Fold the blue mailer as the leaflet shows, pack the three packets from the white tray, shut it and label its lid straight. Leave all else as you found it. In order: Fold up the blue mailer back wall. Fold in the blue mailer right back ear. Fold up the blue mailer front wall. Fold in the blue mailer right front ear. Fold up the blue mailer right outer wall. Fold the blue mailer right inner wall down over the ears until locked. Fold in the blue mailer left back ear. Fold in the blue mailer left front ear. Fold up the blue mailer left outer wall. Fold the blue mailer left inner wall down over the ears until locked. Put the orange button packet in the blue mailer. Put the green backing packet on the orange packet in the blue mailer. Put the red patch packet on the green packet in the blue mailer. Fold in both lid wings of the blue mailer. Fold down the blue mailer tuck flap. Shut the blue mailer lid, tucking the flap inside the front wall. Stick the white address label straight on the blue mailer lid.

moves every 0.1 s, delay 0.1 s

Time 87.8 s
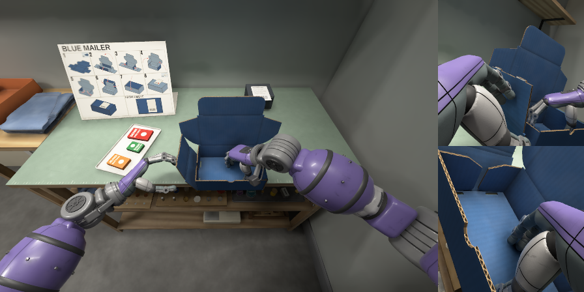C549 R517623333500600501434499575059t515510624i521584626m504584625r488586621e594578271 L470604320591540509487549414057t515489625i521417626m504416625r487417622e408589224 E500550

L514495510510512510500
L513495510510512511500
L513496509511512511500
L511497507511511510500i500499499
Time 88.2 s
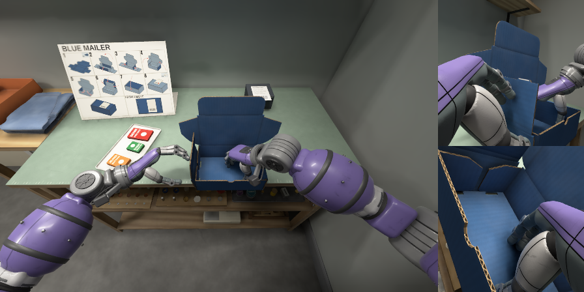C549 R517623333500600501434499575059t515510624i521584626m504584625r488586621e594578271 L476602323584553500464557427057t515489625i522417625m504416625r487417622e407588236 E500550

L510498506510511510500
L509498506510512510500
L509499506510512511500
L508500505510512511500i500499501
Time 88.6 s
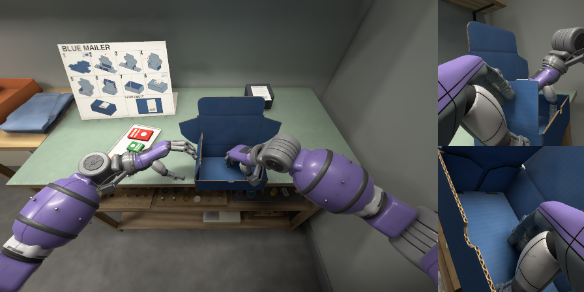C549 R517623333500600501434499575059t515510624i521584626m504584625r488586621e594578271 L479602325575566495443560444057t515489625i521418624m504416625r487417622e407587246 E500550

L509501505510512511500
L509502505510512510500
L510502505510512510500
L509503505510511511500i500498500
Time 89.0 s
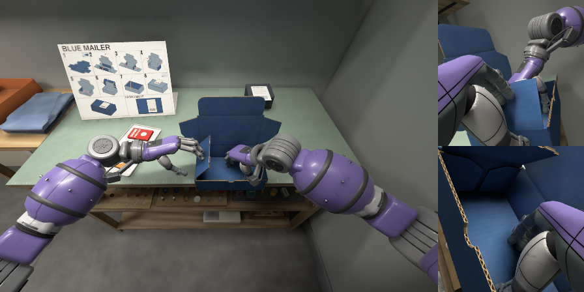C549 R517623333500600501434499575059t515510624i521584626m504584625r488586621e594578271 L482603327563578494426557465057t515489625i521417625m504418625r487417622e408585256 E500550

L509504505511512511500
L509505505510512511500i500499500
L509507505510512510500i500501500
L510511504510511511500m500497501
